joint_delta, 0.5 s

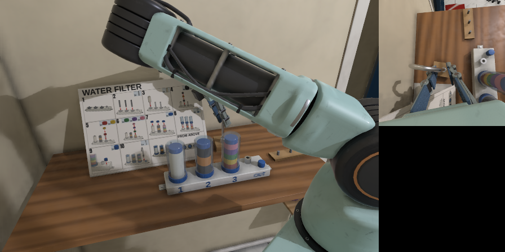R joints -30 65 -74 97 44 56 56, 495 -257 986, -12 -40 -91, -96 28 0, 30. Torso joints 414. Base. Camera 0 335 1367, 67 -58 -47, -68 -74 -5

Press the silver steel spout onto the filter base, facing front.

R500500500501500499500471 B500500500
